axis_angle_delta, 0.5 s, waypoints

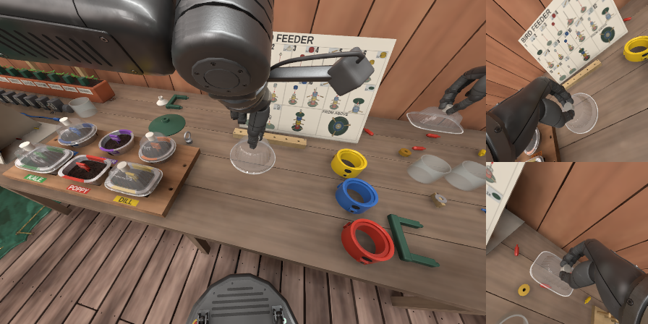R 552 -605 145, 0 0 -100, 96 -26 0, 8, tips 15 36 124, 24 57 125, 6 61 125, -10 42 56, -22 42 51. L 420 -43 169, 0 0 -100, -96 27 0, 10, tips 15 -34 124, 23 -59 125, 6 -59 125, -10 -42 56, -22 -42 51. Base. Camera 175 -7 395, 63 -3 -77, -4 -100 1

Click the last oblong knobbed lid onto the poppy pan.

right position: 0.0 -0.3 -0.1; gripper: 0.0; thumb: 0.2 2.2 -0.8; index: -0.2 -0.9 -0.4; middle: 0.0 -1.1 -0.5; ring: 0.0 0.0 0.0; little: 0.1 0.0 0.0
left position: 0.0 -0.2 0.0; rotation: 0.20 0.24 -0.95 0.3; gripper: 0.0; thumb: 0.2 -2.0 -0.8; index: -0.2 1.1 -0.4; middle: -0.1 0.9 -0.4; ring: 0.1 0.1 0.0; little: 0.1 0.1 0.0
base: 0.0 1.1 -0.4
